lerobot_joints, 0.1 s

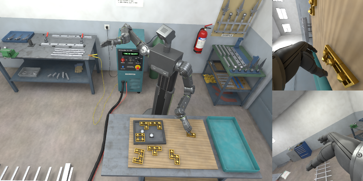R joints 36 113 -1 139 -130 68 -26, 440 -359 672, 94 24 -24, 28 -95 13, 81, tips 13 -10 103, 18 89 104, 3 90 105, -11 90 102, -24 88 86. L joints -24 15 13 108 -38 -69 18, 291 490 66, -36 65 -67, -87 -49 0, 48, tips 12 2 104, 12 -81 105, 5 -37 62, -8 -34 55, -18 -32 50. Torso joints 916. Base. Camera 1307 575 1446, -57 -40 -71, -61 79 4
{"right_j1.pos": 36.1, "right_j2.pos": 112.8, "right_j3.pos": -1.2, "right_j4.pos": 138.7, "right_j5.pos": -129.8, "right_j6.pos": 67.7, "right_j7.pos": -26.0, "right_grip.pos": 100, "right_thumb_x.pos": 12.5, "right_thumb_y.pos": -10.4, "right_thumb_z.pos": 103.3, "right_index_x.pos": 17.8, "right_index_y.pos": 89.0, "right_index_z.pos": 104.3, "right_middle_x.pos": 3.3, "right_middle_y.pos": 89.6, "right_middle_z.pos": 105.3, "right_ring_x.pos": -10.6, "right_ring_y.pos": 89.9, "right_ring_z.pos": 102.2, "right_little_x.pos": -23.6, "right_little_y.pos": 87.9, "right_little_z.pos": 85.8, "left_j1.pos": -23.6, "left_j2.pos": 14.6, "left_j3.pos": 12.6, "left_j4.pos": 108.4, "left_j5.pos": -37.8, "left_j6.pos": -69.0, "left_j7.pos": 18.1, "left_grip.pos": 60, "left_thumb_x.pos": 12.3, "left_thumb_y.pos": 2.2, "left_thumb_z.pos": 104.5, "left_index_x.pos": 12.2, "left_index_y.pos": -81.1, "left_index_z.pos": 105.2, "left_middle_x.pos": 5.0, "left_middle_y.pos": -36.6, "left_middle_z.pos": 62.2, "left_ring_x.pos": -8.4, "left_ring_y.pos": -34.0, "left_ring_z.pos": 55.1, "left_little_x.pos": -18.0, "left_little_y.pos": -32.5, "left_little_z.pos": 50.2, "t1.pos": 916.0, "forward.pos": 0.0, "left.pos": 0.0, "turn_left.pos": 0.0}

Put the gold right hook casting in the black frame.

{"right_j1.pos": 36.0, "right_j2.pos": 112.8, "right_j3.pos": -1.2, "right_j4.pos": 138.7, "right_j5.pos": -129.8, "right_j6.pos": 67.7, "right_j7.pos": -26.0, "right_grip.pos": 100, "right_thumb_x.pos": 12.5, "right_thumb_y.pos": -10.3, "right_thumb_z.pos": 103.3, "right_index_x.pos": 17.8, "right_index_y.pos": 89.0, "right_index_z.pos": 104.3, "right_middle_x.pos": 3.3, "right_middle_y.pos": 89.6, "right_middle_z.pos": 105.3, "right_ring_x.pos": -10.6, "right_ring_y.pos": 89.9, "right_ring_z.pos": 102.2, "right_little_x.pos": -23.6, "right_little_y.pos": 87.8, "right_little_z.pos": 85.8, "left_j1.pos": -22.8, "left_j2.pos": 13.9, "left_j3.pos": 11.8, "left_j4.pos": 104.7, "left_j5.pos": -39.7, "left_j6.pos": -66.7, "left_j7.pos": 20.5, "left_grip.pos": 51, "left_thumb_x.pos": 12.3, "left_thumb_y.pos": -3.8, "left_thumb_z.pos": 105.5, "left_index_x.pos": 12.2, "left_index_y.pos": -75.1, "left_index_z.pos": 106.2, "left_middle_x.pos": 5.0, "left_middle_y.pos": -36.5, "left_middle_z.pos": 62.1, "left_ring_x.pos": -8.5, "left_ring_y.pos": -34.0, "left_ring_z.pos": 55.1, "left_little_x.pos": -17.7, "left_little_y.pos": -33.0, "left_little_z.pos": 49.8, "t1.pos": 916.0, "forward.pos": -0.2, "left.pos": 0.1, "turn_left.pos": 0.0}
